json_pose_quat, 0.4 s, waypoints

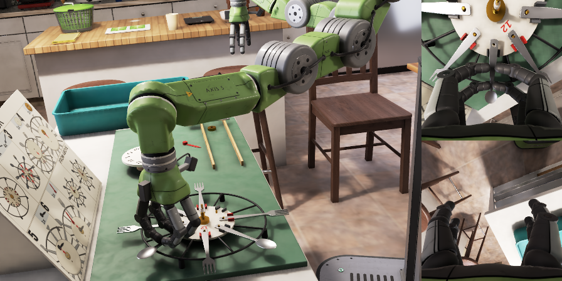R 516 -464 985, 0 0 -100, 0 100 0, 126, tips 18 -74 147, 18 74 147, -18 74 147, -18 -74 147. L 462 648 861, 0 0 -100, -90 45 0, 6, tips 18 12 131, 18 -10 131, -18 -8 131, -18 9 131. Base. Camera 170 1389 1362, 24 -90 -37, -97 -23 -8
{"right": {"position": [0.516, -0.464, 0.985], "rotation": [0.000, 0.000, -1.000, 0.000], "gripper": 0.126, "thumb": [0.018, -0.074, 0.147], "index": [0.018, 0.074, 0.147], "middle": [-0.018, 0.074, 0.147], "ring": [-0.018, -0.074, 0.147]}, "left": {"position": [0.462, 0.648, 0.861], "rotation": [0.001, 0.526, -0.850, -0.001], "gripper": 0.006, "thumb": [0.018, 0.012, 0.131], "index": [0.018, -0.010, 0.131], "middle": [-0.018, -0.008, 0.131], "ring": [-0.018, 0.009, 0.131]}, "base": [0.000, 0.000, 0.000]}

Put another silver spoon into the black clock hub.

{"right": {"rotation": [0.000, 0.000, -1.000, -0.001]}, "left": {"position": [0.462, 0.648, 0.855], "gripper": 0.000, "thumb": [0.018, 0.003, 0.125], "index": [0.018, 0.003, 0.123], "middle": [-0.018, 0.004, 0.123], "ring": [-0.018, -0.004, 0.123]}}
